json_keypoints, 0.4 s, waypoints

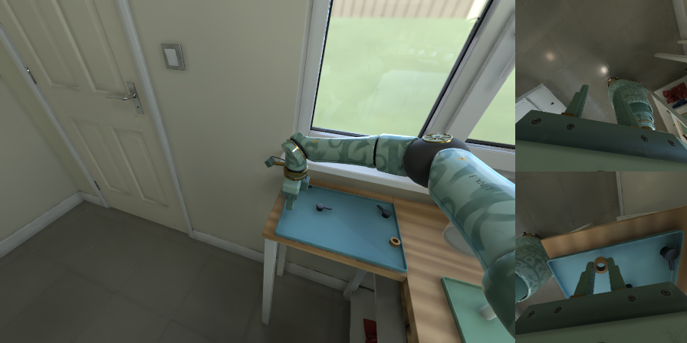R 576 -338 46, 1 0 -100, 72 -69 1, 23. L 401 403 227, 0 1 -100, -1 -100 -1, 46. Base. Head -24 37. Camera 168 -35 553, 73 -33 -60, -41 -91 0
{"right": {"points": [575.8, -337.5, 166.1, 560.9, -322.9, 46.0, 592.0, -353.0, 46.2]}, "left": {"points": [400.9, 402.3, 346.6, 401.2, 370.0, 226.4, 401.6, 435.9, 226.8]}, "base": [0.0, 0.0, 0.000], "head": [-0.421, 0.648]}

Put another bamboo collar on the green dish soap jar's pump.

{"right": {"points": [577.8, -353.6, 253.1, 570.6, -346.8, 133.1, 585.1, -360.8, 133.1]}, "left": {"points": [400.8, 402.5, 346.5, 401.2, 370.2, 226.3, 401.6, 436.1, 226.6]}, "head": [-0.420, 0.648]}
